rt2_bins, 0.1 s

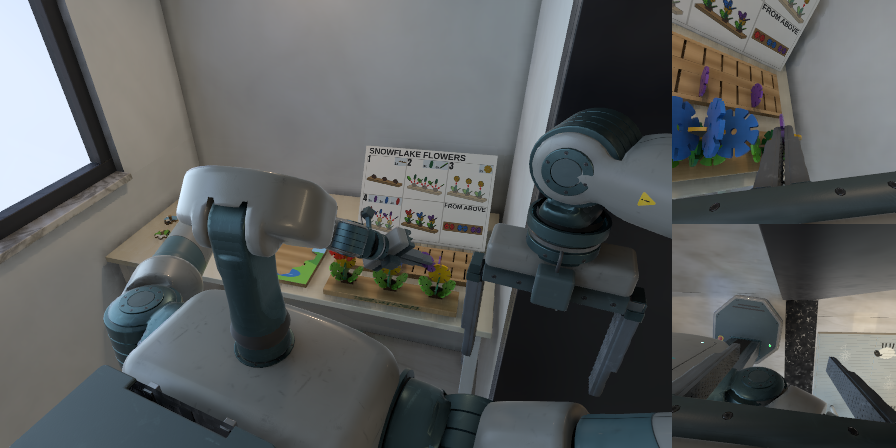R 185 -276 421, 0 0 -100, 0 -100 0, 128. L 672 -21 146, 66 -50 -57, 9 -69 71, 3. Base. Camera -216 -247 845, 74 40 -54, 44 -89 -5

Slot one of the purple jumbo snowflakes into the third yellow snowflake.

0 128 128 128 128 128 128 0 128 129 129 128 128 128 254 128 128 128
